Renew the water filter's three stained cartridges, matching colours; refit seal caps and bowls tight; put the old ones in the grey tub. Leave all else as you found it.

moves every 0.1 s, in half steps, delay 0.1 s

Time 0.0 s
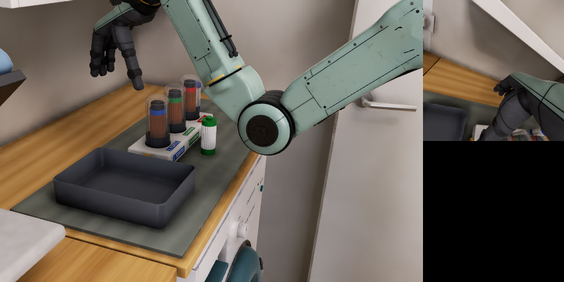C524 R451562468500600500424500565115t519487648i527625649m505626650r484626645e529569428

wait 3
R500502500e506496497
Re511492494
Re513488493
Re514488495
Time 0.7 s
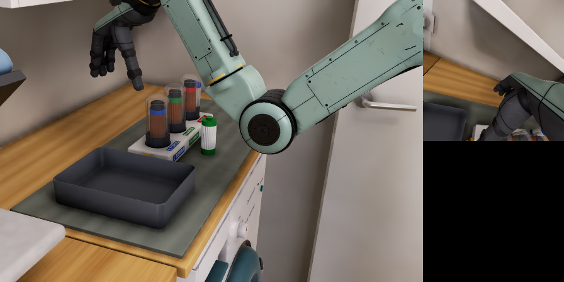C524 R451562468500600500424500565115t519487648i527625649m505626650r484626645e530568427

Re516486493
Re517484492
Re520480492
Re521480490
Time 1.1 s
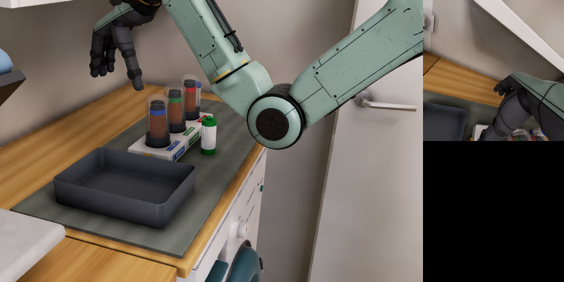C524 R451562468500600500424500565115t519487648i527625649m505626650r484626645e533565426

Re521478490
Re521478490
Re520476492
Re520476492
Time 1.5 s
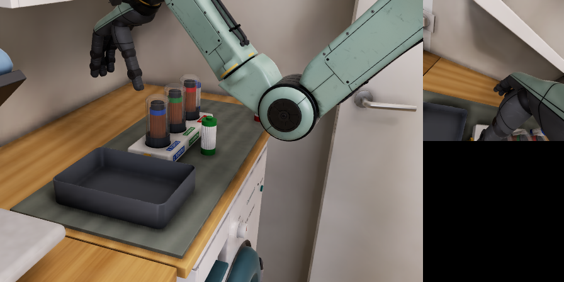C524 R451562468500600500424500565115t519487648i527625649m505626650r484626645e537560424

Re520476492
Re519474490
Re520474492
Re517472492
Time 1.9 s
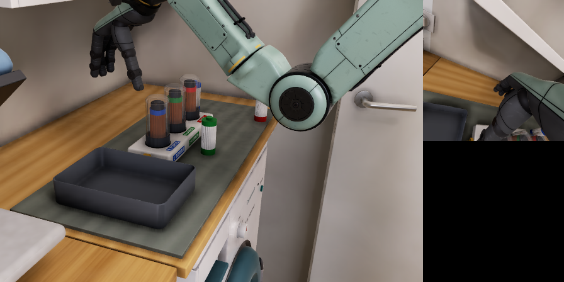C524 R451562468500600500424500565115t519487648i527625649m505626650r484626645e541554422

Re516476493
Re513480493
R500498500e510484496
Re507486496
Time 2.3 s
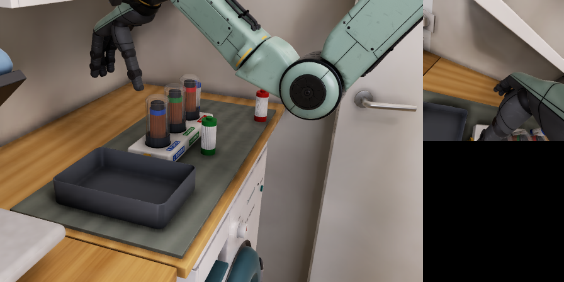C524 R451562468500600500424500565115t519487648i527625649m505626650r484626645e544549420

hold
Re504494499
hold
hold
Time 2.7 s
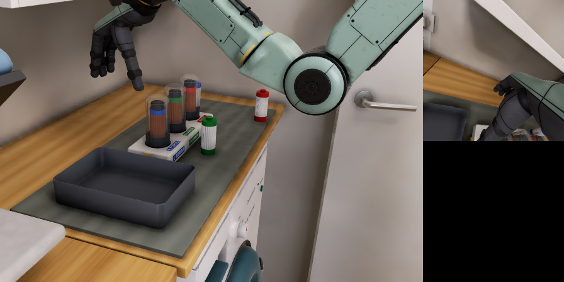C524 R451562468500600500424500565115t519487648i527625649m505626650r484626645e545546420

hold
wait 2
Ri501500500r500490501
Ri502500500m502500500r500456495
Ri503500500r502428464
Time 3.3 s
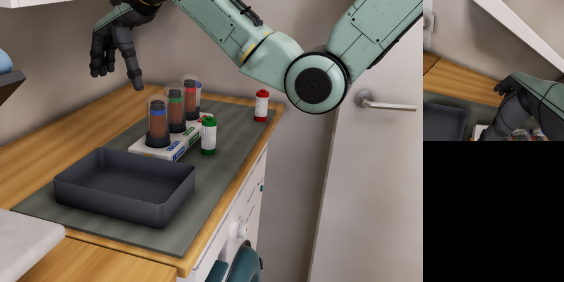C524 R451562468500600500424500565115t519487648i528625649m505626650r484618646e545546420

Rm502500500r503441441
Rr503473449
Rm501500500r501495475
Rr500499492
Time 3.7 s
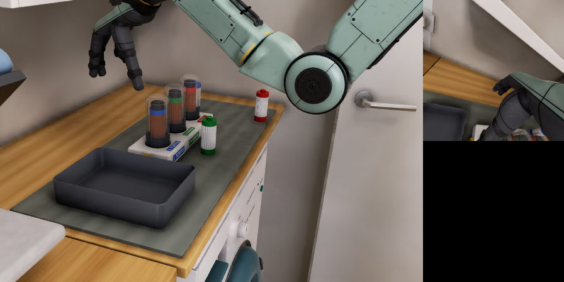C524 R451562468500600500424500565115t519487647i530625649m508626650r487548587e545546420

Rr500500494
R510500504t500503501i500494501m500497500r500501496
R525502512500502500500t500507501i500491501m500493500
R545504523500504500500t500509501i500489500m500490500
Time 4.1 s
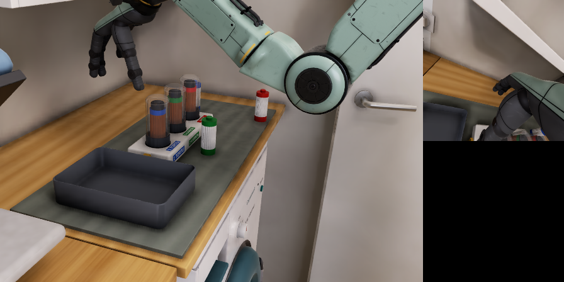C524 R452562468500600500424500565115t519488648i530623650m508625650r487548580e546546420

R567506538500506500500t500510500i500490500m500490500
R581506543500508500500t500510500i500490500m500490500
R587508546500508500500t500510500i500490500m500490500
R587508546499506499500t500510500i500496500m500489500
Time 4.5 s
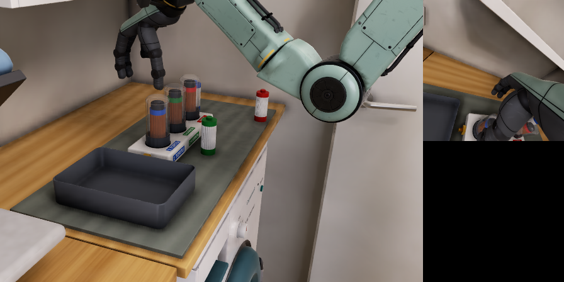C524 R465563475499600500427499569090t520501649i530608650m508612650r487548580e554550420

R586506545499506499500t500505500i500496500m500495500
R586504545501508499500t500504500m500496500
R587504546501508499500t500503500i500498500
R587504546499506499500t501515499i500493500m500492499r500500497
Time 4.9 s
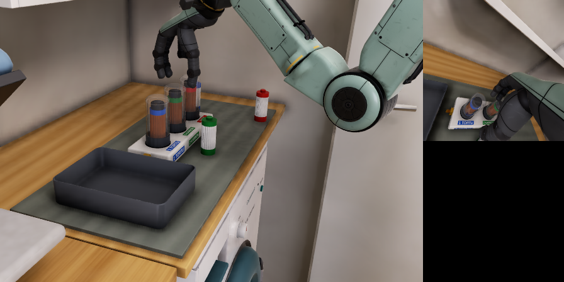C524 R485565485499600500431499572074t520509649i530601650m508603650r487548580e565554421

R587504546499506499500t500501500i500499500m500499500r500499500
R581506543500506497500r500500501
R573504541501506499500
R559502532
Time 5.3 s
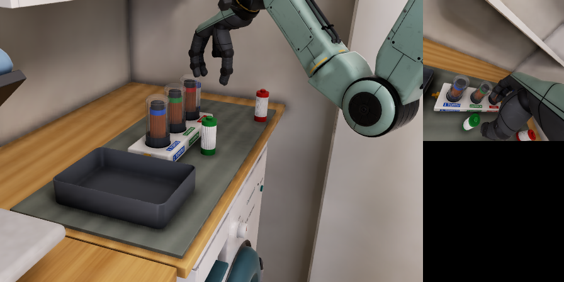C524 R504566495499600500434500575066t520514649i530599650m508600650r487548579e574556421

R541500522501504499500
R522500512
R508500506
R501500501
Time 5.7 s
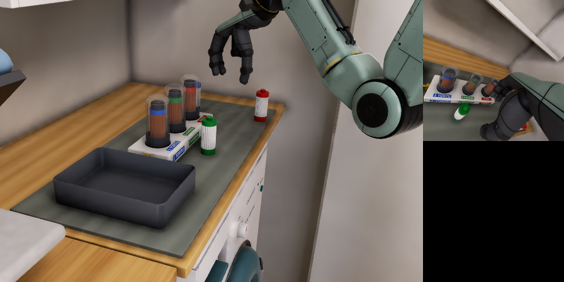C524 R514566500500600500436499577069t520512649i530600650m508600650r487548580e577557421

hold
hold
B503500500
B508500500
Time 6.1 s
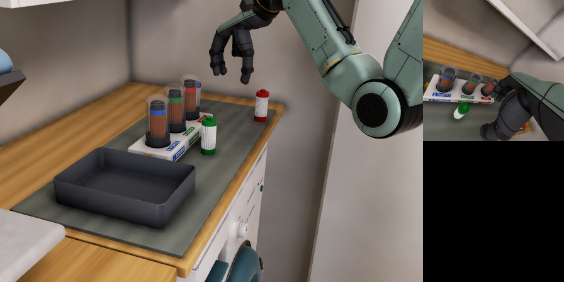C524 R514566500500600500436500577069t520512649i530600650m508600650r487548580e577557421

B512500500
B509500500
hold
hold
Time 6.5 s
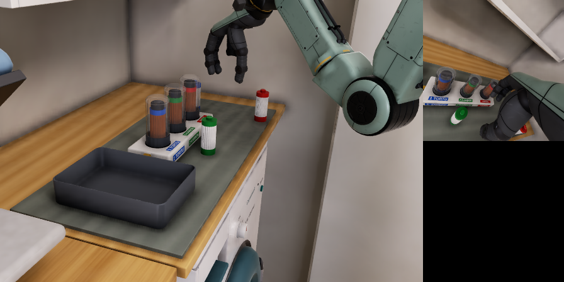C524 R510566503500600500436500577069t520512649i530600650m508600650r487548580e574557424

hold
hold
hold
hold
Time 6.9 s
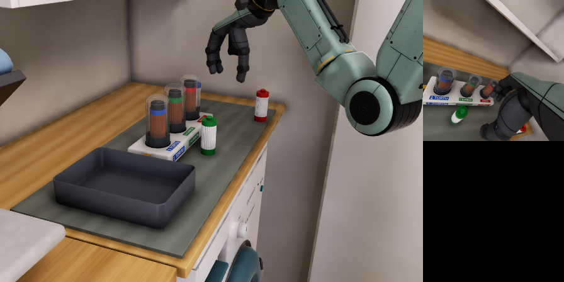C524 R511566502500600501436499577069t520512649i530600650m508600650r487548580e574557424

hold
hold
R497498506500506500500t500501500m500499500
R486502517500514500500
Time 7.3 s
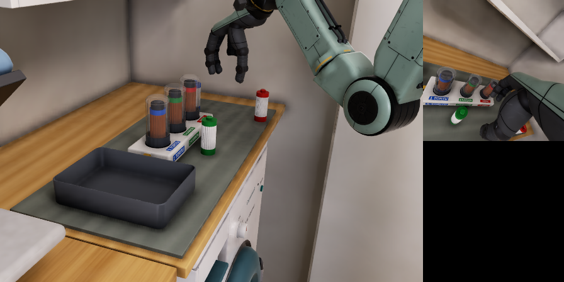C524 R511566502500600500437500578069t519512649i530600650m508600650r487548580e574557424

R474504528500522500500
R468504536500530500500
R467504538500534500500
R467502538501534501500
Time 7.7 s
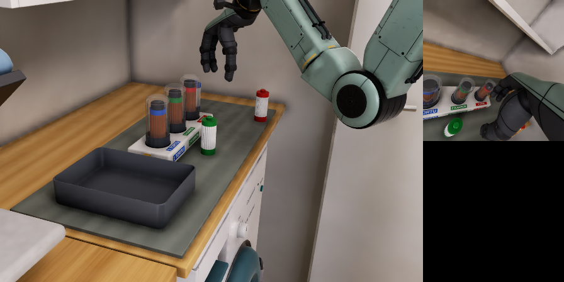C524 R504567510500600500456501590068t520512649i530600650m508600650r487548580e568554428

R466502539501534501500
R466504542500536500500
R466504542501536499500
R466504539503534500500
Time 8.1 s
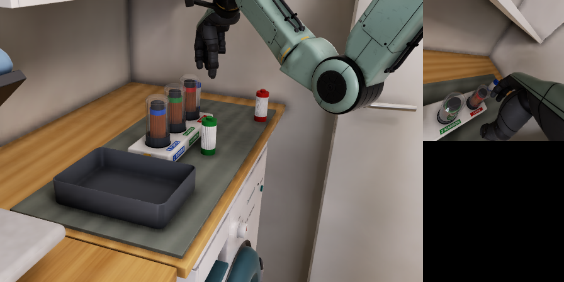C524 R498568518500600499478501598068t520512649i530600650m508600650r487548580e561551433

R466504539503534500500
R467504538500534500500
R470504535500532500500
R473504532503528500500
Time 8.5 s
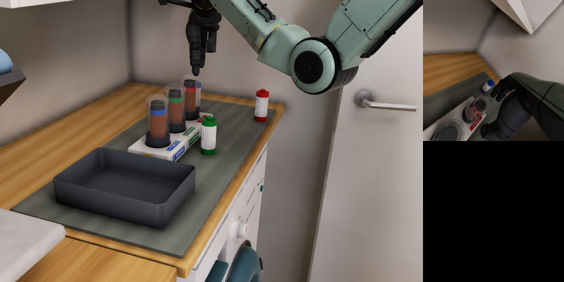C524 R491569527500600499504501600068t520513649i530600650m508600650r487548580e551544440

R480502525503520500500
R487500515501512501500
R494498506500506500500
R500498500
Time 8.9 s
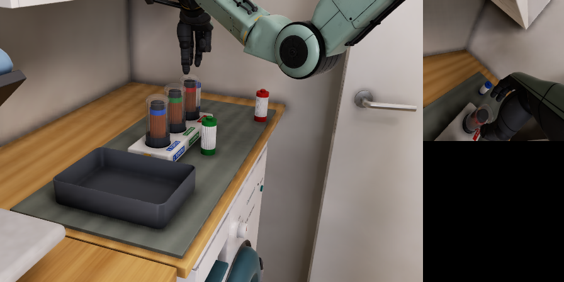C524 R487569532500600500517500598068t520513649i530600650m508600650r487548580e545539444

hold
hold
R500508503501510501500i500499500
R501518504501520501500
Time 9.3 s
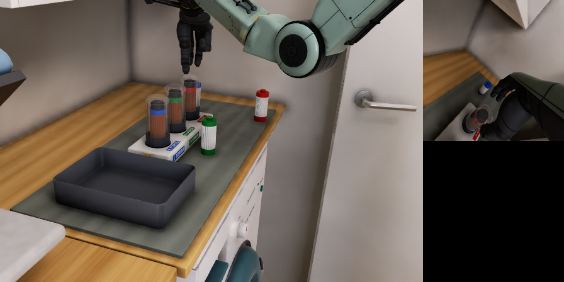C524 R487569532500600500519500598068t520513649i530600650m508600650r487548580e545538444

R501526501500528500500
R501530501500534500500
R499530501500536500500
R500530500500536500500
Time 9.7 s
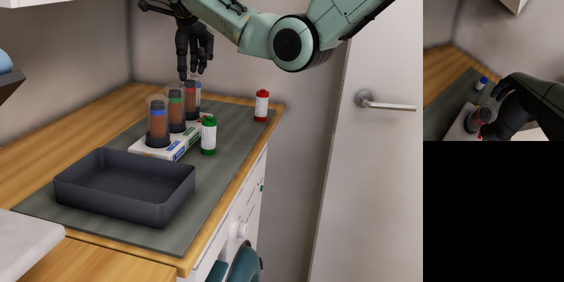C524 R487575532499600500541500591068t520513649i530599650m508600650r487548580e542536445

R500528500501534499500
R500526500499532499500
R500518500500524500500
R500512500500514500500
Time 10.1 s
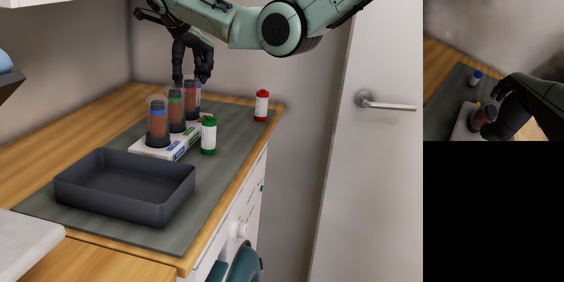C524 R487581532500600500562500578068t520513649i530599650m508600650r487548580e536530448

R501504499500506500500
R501500499
hold
hold
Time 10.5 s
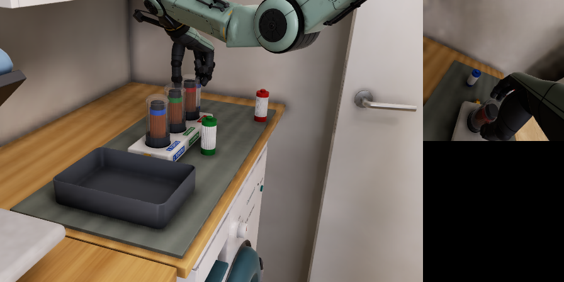C524 R487582532500600501566500576068t520513649i530599650m508600650r487548580e535529449

Rt500502500i500499500m500498500
Rt500505500i500495500m500495500
Rm500495500
Rt500504500i500495500m500495500
Rt500504500i500495500m500495500
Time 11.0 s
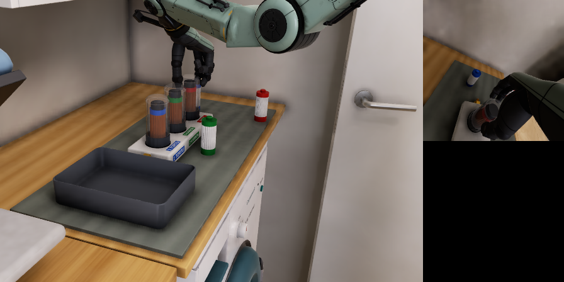C524 R487582532500600501565500576058t520517649i530594650m508594650r487548580e535529449

Rt500499500i500495500m500495500
Ri500495500m500495500
Ri500494500m500495500
Ri500494500m500495500
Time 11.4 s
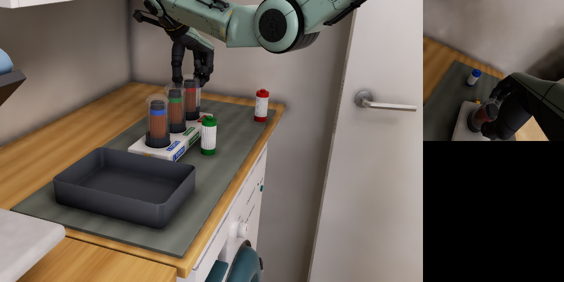C524 R487582532500600501565500576053t520516649i530588650m508588650r487548580e535529449

Rt500502500i500499500m500499500
Rt501518498i500493498m500493498r500500498
Rt502534493i499485496m500486495r500500496
R499500499500498500500t503544488i498479494m499480492
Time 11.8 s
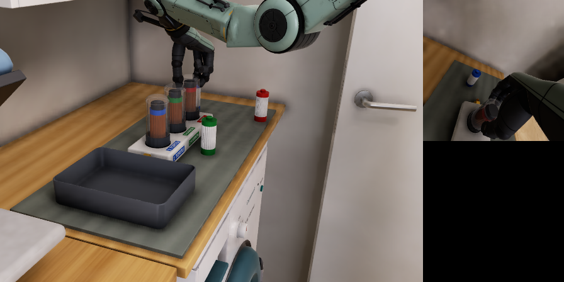C524 R487582532500600500565500576049t520518649i531586650m508587650r487549579e535529449

R500498500500484500500t503542488r500500496
R500498500500468500500t503543487i497476493m500478492r500500497
R500498500500448500500r500500497
R499498501500430500500t499543487r500501497
